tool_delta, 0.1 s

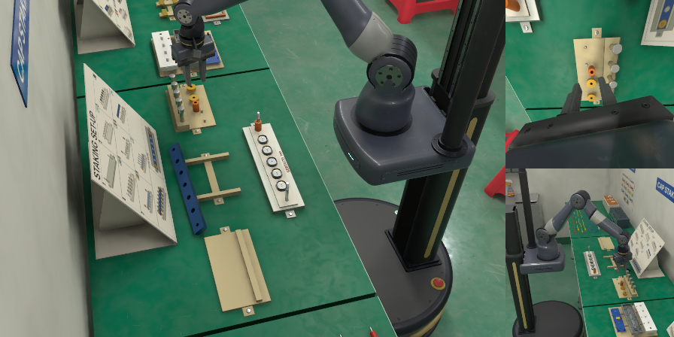R -164 1001 1357, 0 100 1, -87 0 -49, 34. Base. Camera 1925, 0 71 71, 100 0 0

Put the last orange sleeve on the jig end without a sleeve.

R495504537500500500500 B500500500
